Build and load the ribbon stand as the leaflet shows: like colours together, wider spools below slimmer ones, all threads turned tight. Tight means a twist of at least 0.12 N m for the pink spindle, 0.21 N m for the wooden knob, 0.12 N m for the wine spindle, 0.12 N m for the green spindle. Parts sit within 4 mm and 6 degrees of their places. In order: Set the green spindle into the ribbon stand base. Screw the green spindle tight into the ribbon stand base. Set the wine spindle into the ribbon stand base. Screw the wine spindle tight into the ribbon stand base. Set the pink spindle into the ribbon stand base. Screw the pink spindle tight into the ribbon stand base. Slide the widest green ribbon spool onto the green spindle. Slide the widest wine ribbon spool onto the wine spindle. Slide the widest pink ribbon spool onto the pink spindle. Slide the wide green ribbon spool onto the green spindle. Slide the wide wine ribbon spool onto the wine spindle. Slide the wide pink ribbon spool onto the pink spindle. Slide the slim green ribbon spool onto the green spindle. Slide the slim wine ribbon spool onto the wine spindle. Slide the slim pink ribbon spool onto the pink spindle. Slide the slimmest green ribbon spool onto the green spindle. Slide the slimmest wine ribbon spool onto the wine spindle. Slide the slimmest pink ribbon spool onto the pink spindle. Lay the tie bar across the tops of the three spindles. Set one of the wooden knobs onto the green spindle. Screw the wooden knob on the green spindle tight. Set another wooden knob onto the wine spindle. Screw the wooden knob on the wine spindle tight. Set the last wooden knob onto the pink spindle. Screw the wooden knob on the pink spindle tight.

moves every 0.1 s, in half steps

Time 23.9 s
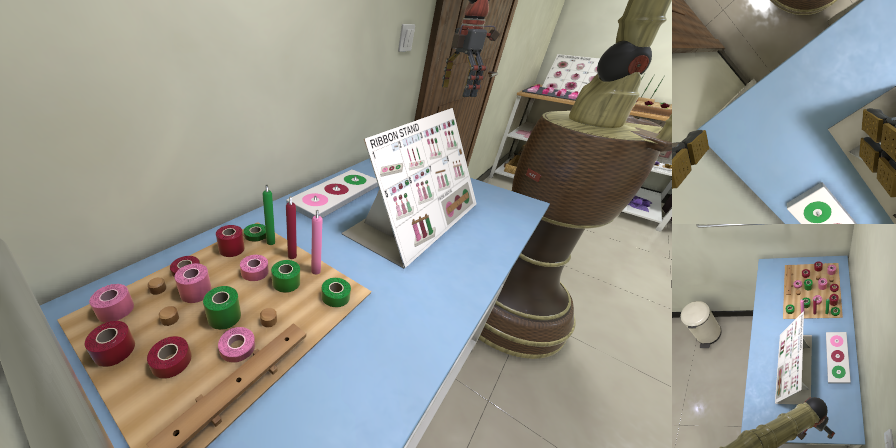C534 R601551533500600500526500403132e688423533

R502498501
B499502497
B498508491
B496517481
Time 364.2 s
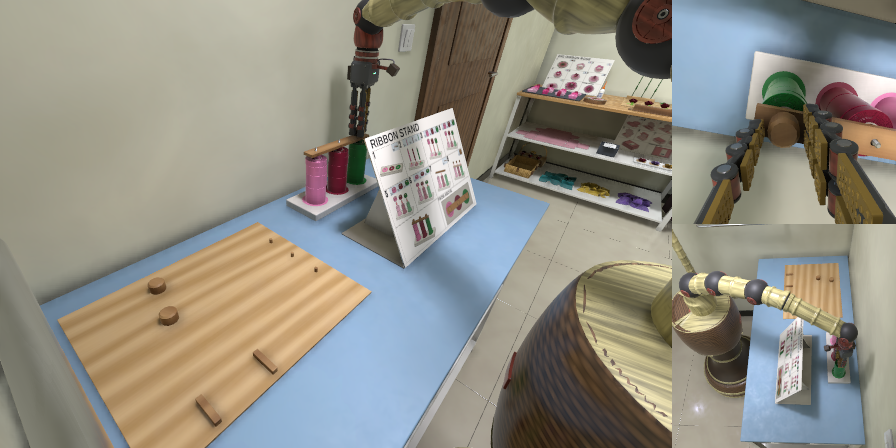C534 R521571492500600500465500406038e567485397

R502496495500374500500
R502496495500374500500
R503496496500374500500
R503496496500374500500
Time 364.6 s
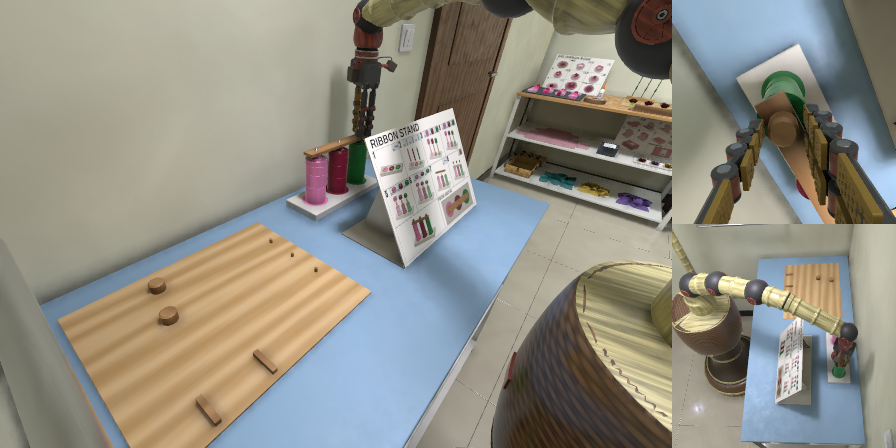C534 R521571492500600500551500414038e567485397

R502496495500374500500
R502496495498374501483
R500496496498372501500
R501496497501382502500
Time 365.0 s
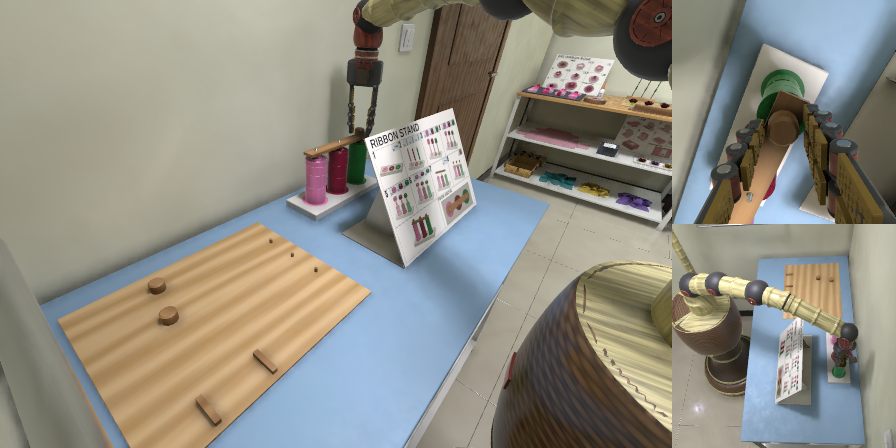C534 R521571492500600499599499486038e566486398

R502496495501424502500
R502494495501468502500
R502496495500494500500
hold
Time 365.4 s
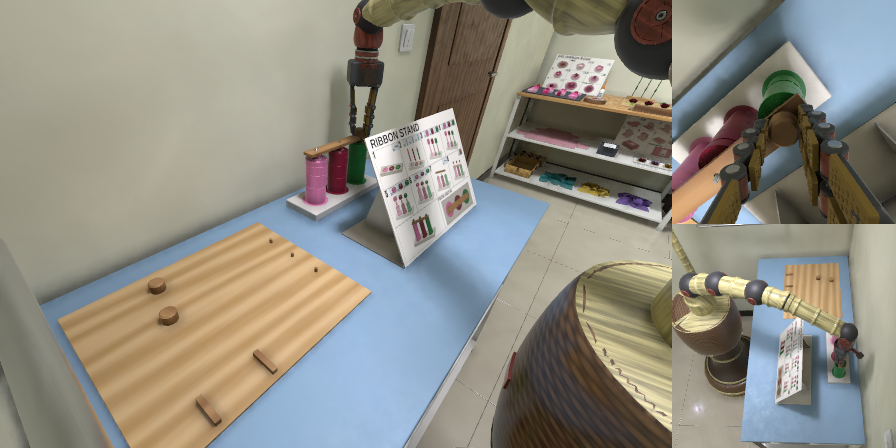C534 R521571492500600500598500521028e567486398

hold
R502496495500502500490
hold
R502496495500500500500
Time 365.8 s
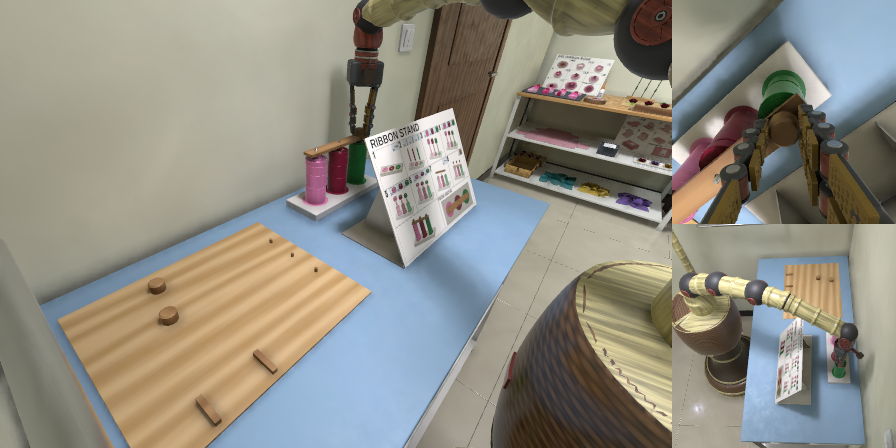C534 R521571492500600500598500520028e567486398

hold
R502496495500508500500
R502496495500550500500
R502496495500596500500
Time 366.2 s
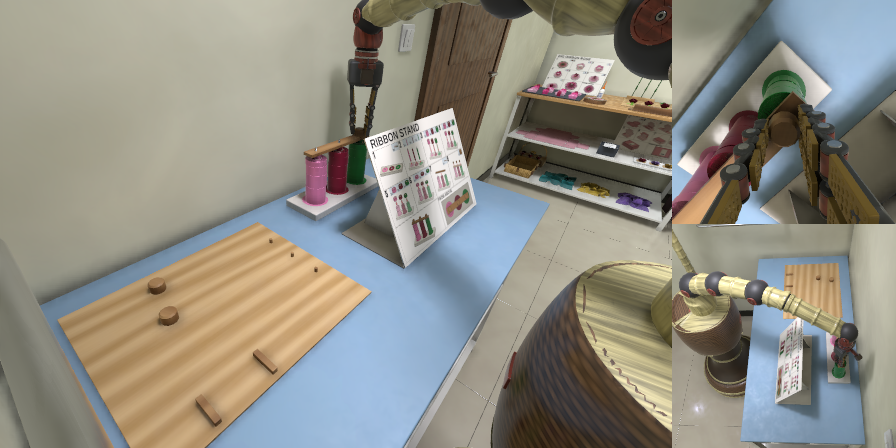C534 R521571492500600500600500498028e567486398

R502496495500620500500
R502496495500624500500
R502496495500626500500
R502496495500628500500
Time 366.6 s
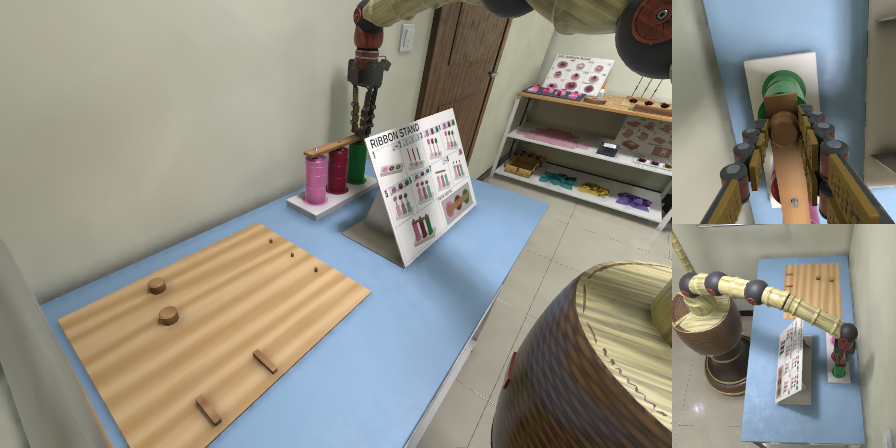C534 R521571492500600500562500421028e567485397

R502496495499628498500
R502496495499626498500
R502496495499626498500
R502494495500626500500
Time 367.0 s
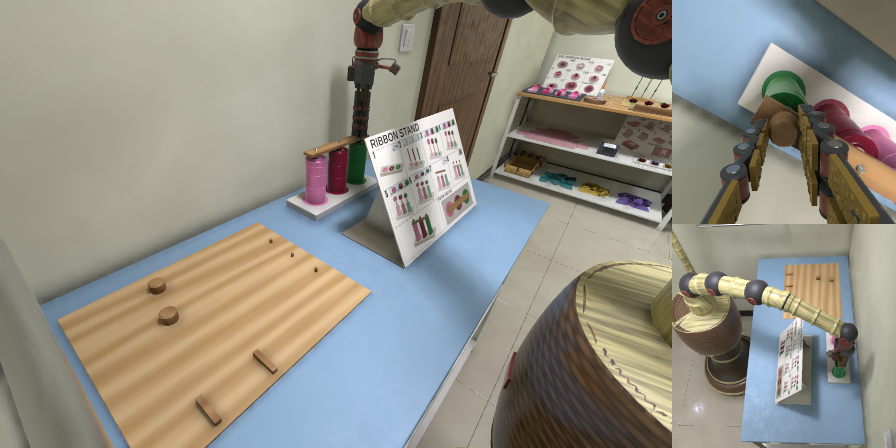C534 R521571492500600500477500403028e567485397

R502494495500626500500
R502494495500626500500
R502494495500626500500
R502494495500626500500
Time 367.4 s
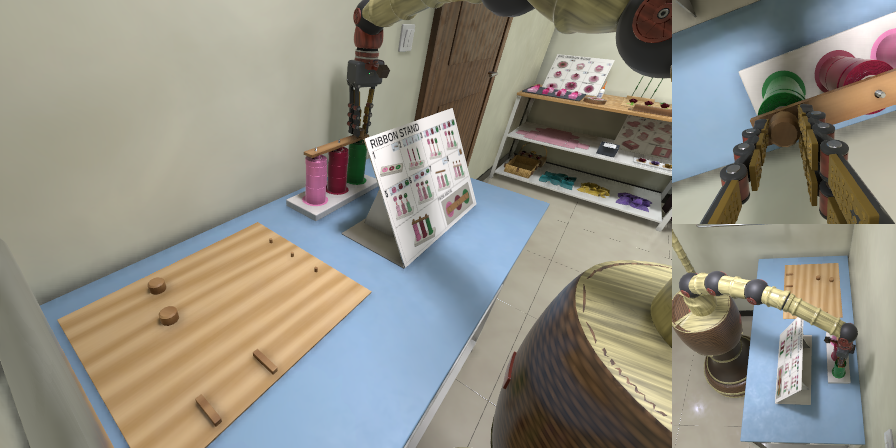C534 R521571492500600500410500457028e567485397

R502494495500628500500
R502494495499628498500
R502494495499628498500
R502494495500628500500
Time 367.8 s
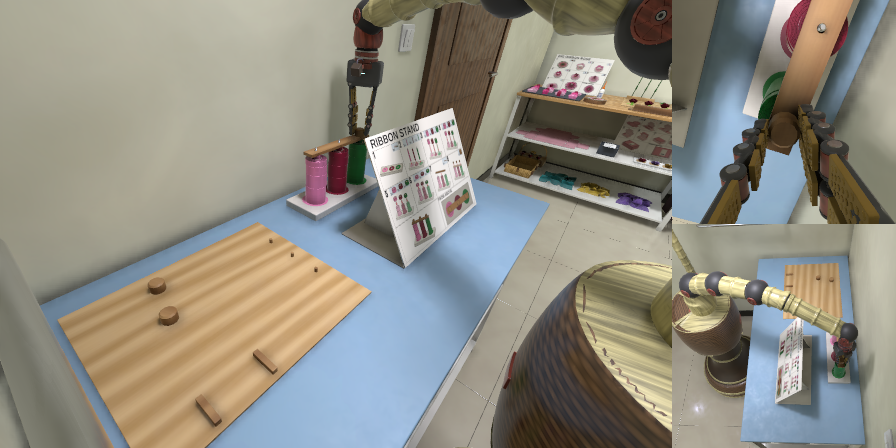C534 R521571492500600500409500542028e567485397

R503494496502628499500
R502496495500630500500
R503496496500630500500
R504496495501630502500
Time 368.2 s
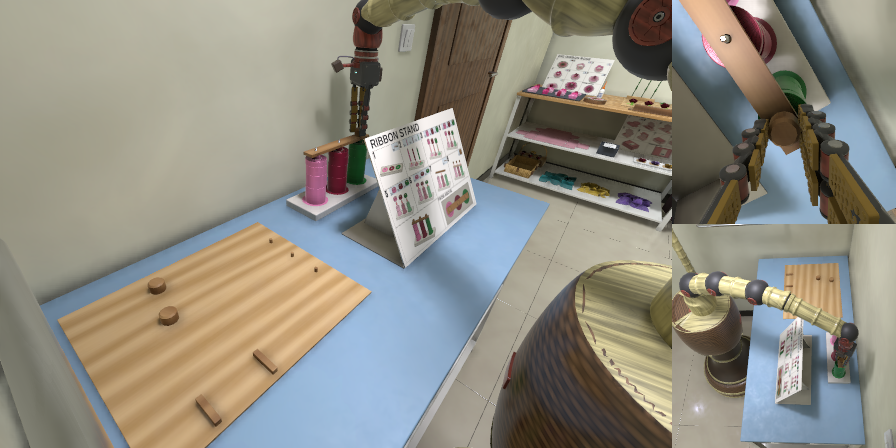C534 R521571492500600500476500597029e567486398

R503496494500630500500
R502496495501628497500
R504496495501628497500
R504496495502620499500
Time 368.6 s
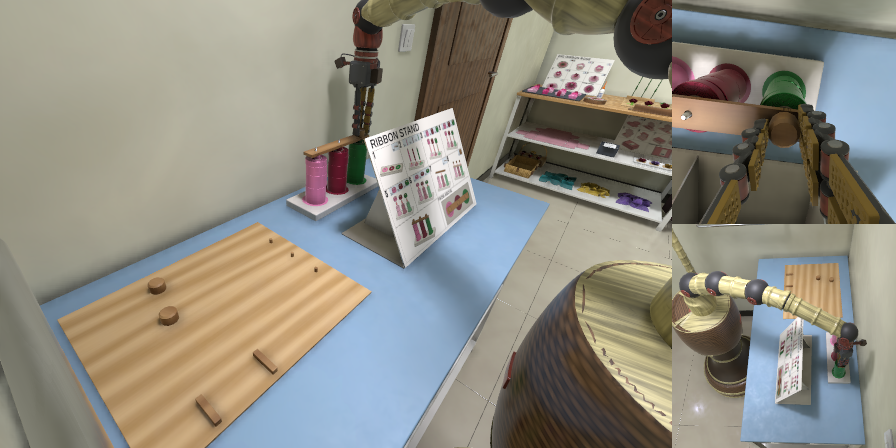C534 R521571492500600500560500580029e567485397

R503496494500580500500
R503496496500534500500
hold
hold
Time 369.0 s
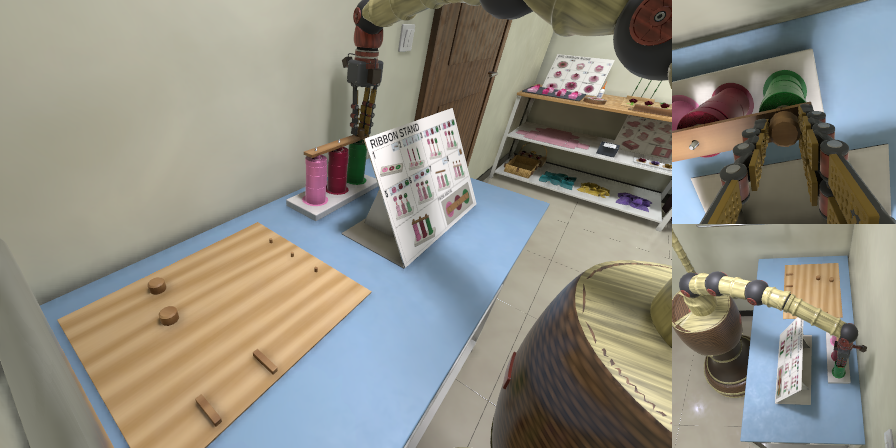C534 R521571492500600499578501563028e567486398

R503496494502502499517
hold
hold
hold
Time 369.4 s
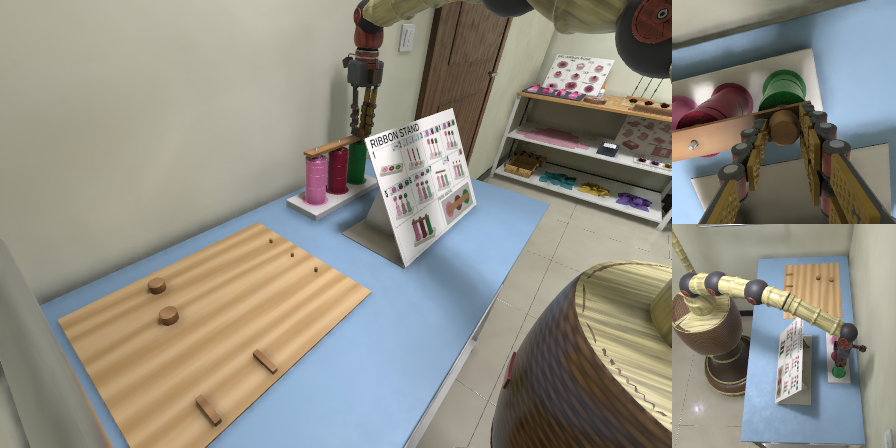C534 R521571492500600500578500562033e567485397

hold
hold
hold
R501496497
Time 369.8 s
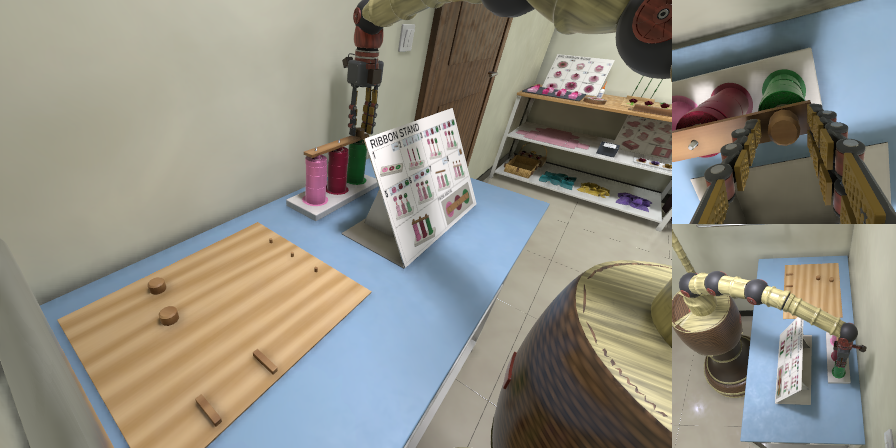C534 R521571492500600500578500562045e567485397

hold
hold
hold
R500478491500498500500
R497458481500496500500
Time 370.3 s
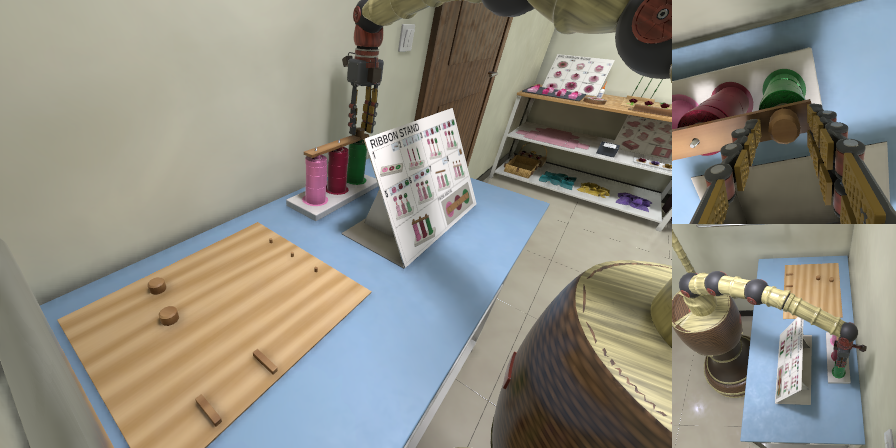C534 R521569491500600500578500563045e567485397

R490442453500490500500
R483446423500480500500
R475464400500466500500
R469484389500452500500
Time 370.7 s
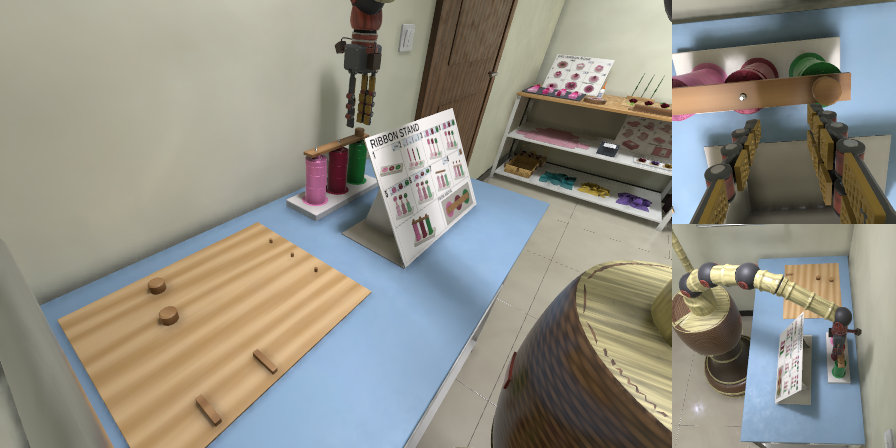C534 R517561476500600500566500576045e567468387

R465504389500438500500
R461512391500426500500
R459520392497418499500
R458524393497414499500
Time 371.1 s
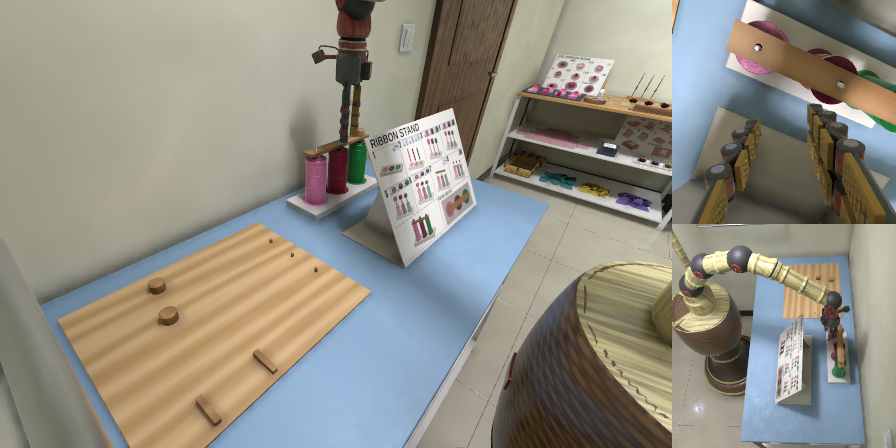C534 R509565454500600501518499598045e564456374

R452526396497414499500
R448526396498414501500
R447528399498414501500
R443528401500412500500
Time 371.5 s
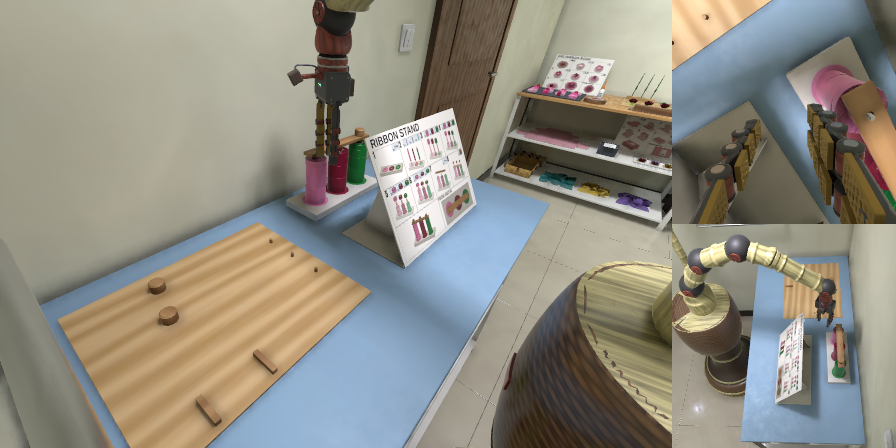C534 R498571434500600500458500591045e560452365

R441528405500412500500
R437528407498414501500
R435530410498414501500
R430528413498414501500
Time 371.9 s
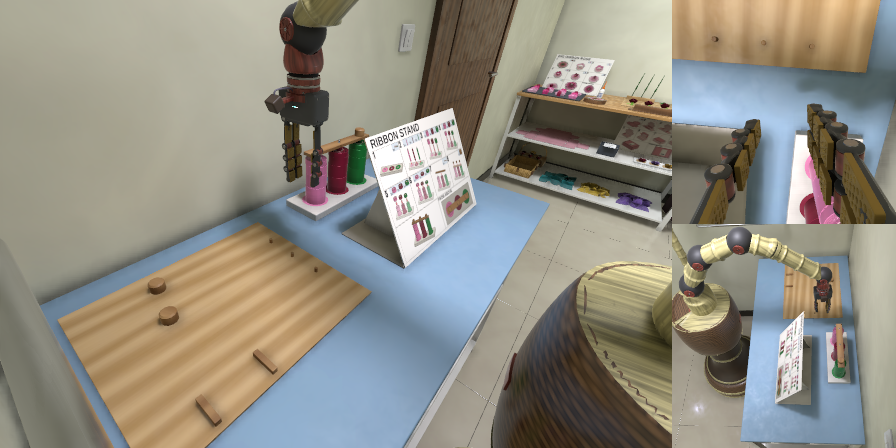C534 R484578415500600501413500549045e552452357

R428528414498414501500
R425530418498414501500
R423530421498414501500
R422530424498414501500
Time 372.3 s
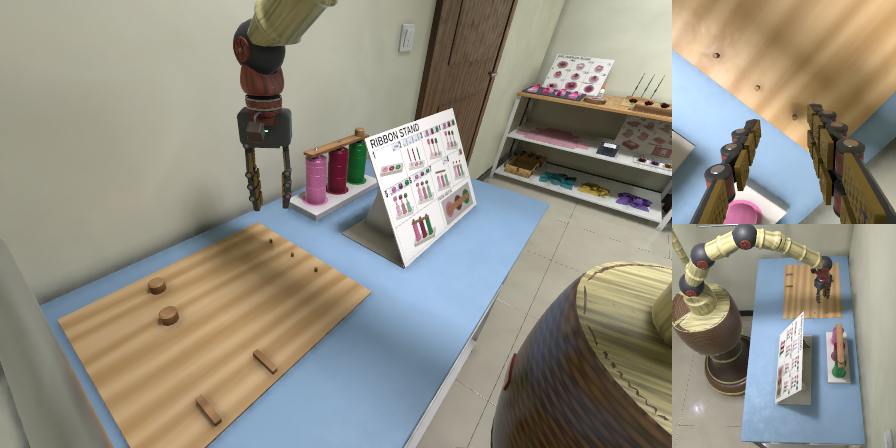C534 R468584398501600500401501489045e542457350

R419528428499414503500
R416528430499414503500
R413528433499414503500
R413530436498416501500
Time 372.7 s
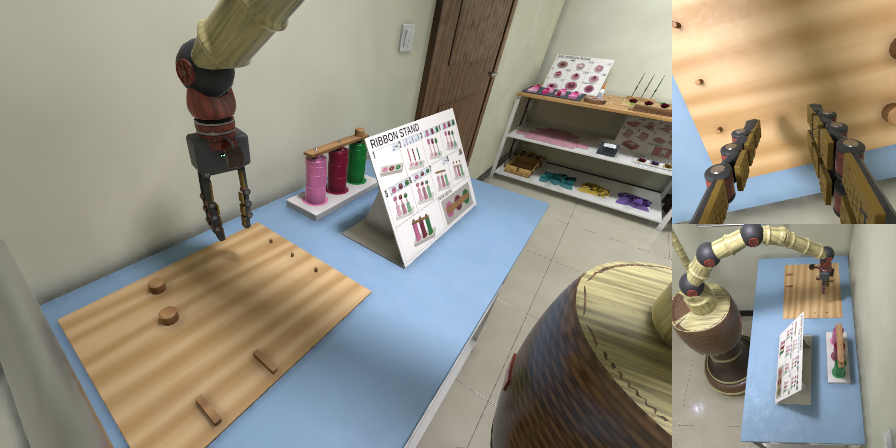C534 R450591384501600500425501434045e531465345

R410528440499422503500
R407528444499434503500
R409524447499448503500
R414524451501462502500
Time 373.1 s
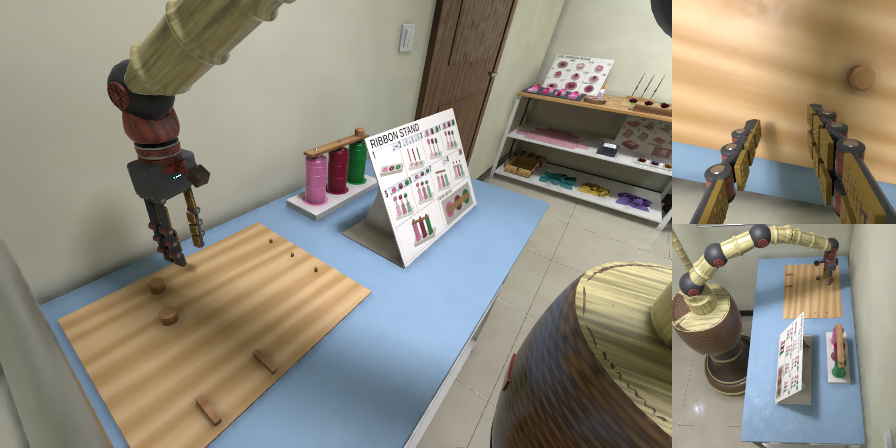C534 R430597373501600500461500408045e520478339

R425520459501476502500
R440516469499488503500
R460508481
R479502491
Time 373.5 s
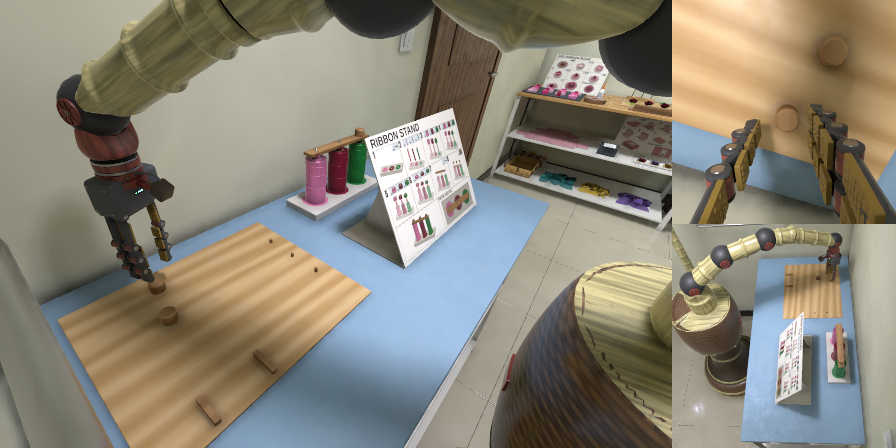C534 R419601367501600500468500405045e512491336

R493498495
hold
hold
hold
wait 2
